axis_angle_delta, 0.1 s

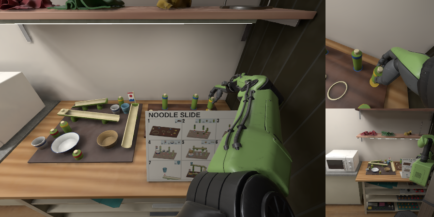R 329 -792 107, 24 21 -95, 67 -74 1, 28, tips 13 24 124, 23 67 125, 6 68 125, -11 43 56. Base. Head -49 39. Camera 106 -65 603, 51 -58 -63, -75 -66 0

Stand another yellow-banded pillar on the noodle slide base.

position: 0.1 0.0 -0.5; rotation: -0.30 0.06 -0.95 0.3; gripper: 1.3; thumb: 0.3 2.0 -0.6; index: -0.1 -0.9 -0.2; middle: 0.0 -1.1 -0.3; ring: 0.0 0.0 0.0
base: 0.0 0.0 0.0
